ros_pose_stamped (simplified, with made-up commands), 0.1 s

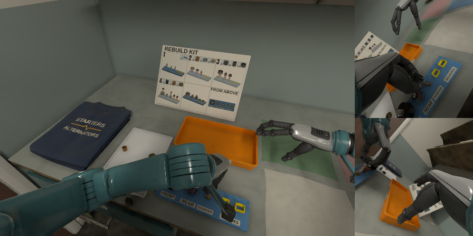R 574 -132 139, 12 56 -82, 18 80 57, 96, tips 15 -12 123, 21 106 124, 4 106 125. L 406 17 102, 0 0 -100, -94 33 0, 26, tips 16 -24 124, 21 -65 125, 4 -64 126. Base. Head 20 41. Camera 157 29 545, 71 26 -66, 34 -94 0
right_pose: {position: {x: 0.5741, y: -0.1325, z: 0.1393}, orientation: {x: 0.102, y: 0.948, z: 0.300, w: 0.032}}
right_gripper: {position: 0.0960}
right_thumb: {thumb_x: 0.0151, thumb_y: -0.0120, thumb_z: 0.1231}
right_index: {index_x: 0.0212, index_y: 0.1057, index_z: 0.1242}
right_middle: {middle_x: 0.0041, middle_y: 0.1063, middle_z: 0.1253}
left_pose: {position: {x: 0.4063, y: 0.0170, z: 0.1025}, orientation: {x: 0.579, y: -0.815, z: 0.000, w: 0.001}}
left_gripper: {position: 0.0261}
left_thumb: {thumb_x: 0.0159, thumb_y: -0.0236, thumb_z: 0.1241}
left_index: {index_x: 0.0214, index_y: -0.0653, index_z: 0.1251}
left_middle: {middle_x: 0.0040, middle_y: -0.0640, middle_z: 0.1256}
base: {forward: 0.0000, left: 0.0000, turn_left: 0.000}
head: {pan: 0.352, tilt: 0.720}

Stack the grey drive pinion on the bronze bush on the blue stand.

right_thumb: {thumb_x: 0.0150, thumb_y: -0.0120, thumb_z: 0.1231}
right_index: {index_x: 0.0212, index_y: 0.1056, index_z: 0.1243}
left_pose: {position: {x: 0.4072, y: 0.0173, z: 0.1010}, orientation: {x: 0.579, y: -0.815, z: 0.000, w: 0.001}}
left_gripper: {position: 0.0111}
left_thumb: {thumb_x: 0.0174, thumb_y: -0.0427, thumb_z: 0.1191}
left_index: {index_x: 0.0207, index_y: -0.0537, index_z: 0.1219}
left_middle: {middle_x: 0.0045, middle_y: -0.0566, middle_z: 0.1229}
base: {forward: -0.0002, left: 0.0000, turn_left: 0.000}
